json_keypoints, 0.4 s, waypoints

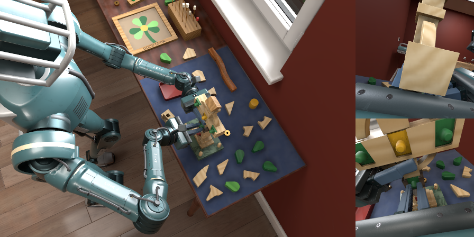R 516 -78 157, 86 28 -42, 31 -95 0, 11. L 552 -68 206, 31 -93 19, -95 -31 0, 31. Base. Camera 317 -513 1284, 10 39 -91, 99 -14 5
{"right": {"points": [412.8, -111.9, 207.7, 511.6, -63.3, 157.4, 521.1, -92.5, 157.4]}, "left": {"points": [515.1, 43.6, 182.8, 527.5, -76.3, 205.5, 576.2, -60.3, 205.5]}, "base": [0.0, 0.0, 0.000]}

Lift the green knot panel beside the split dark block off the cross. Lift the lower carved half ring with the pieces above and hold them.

{"right": {"points": [413.1, -112.1, 204.2, 513.2, -68.4, 153.4, 519.5, -87.4, 153.4]}, "left": {"points": [515.2, 43.7, 196.9, 531.8, -74.9, 219.4, 571.9, -61.7, 219.6]}, "base": [0.0, -0.1, 0.000]}
